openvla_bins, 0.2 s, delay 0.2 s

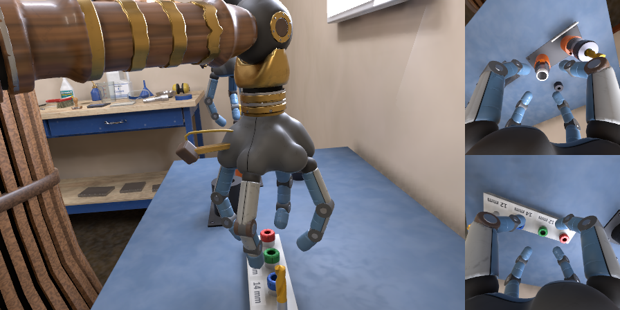R 56 115 500, 8 96 28, 42 -29 86, 88, tips 0 -59 179, 48 0 179, 0 48 179, -48 0 179. L 21 -97 871, 8 96 28, -18 -27 95, 86, tips 0 58 179, 47 0 179, 0 -47 179, -47 0 179. Camera 330, -9 -96 -28

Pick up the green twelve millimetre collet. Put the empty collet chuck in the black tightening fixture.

128 128 128 128 128 128 70 128 135 127 127 128 127 128 127 127 129 128 127 128 130 129 128 129 128 73 128 121 128 126 128 128 128 131 128 131 128 128
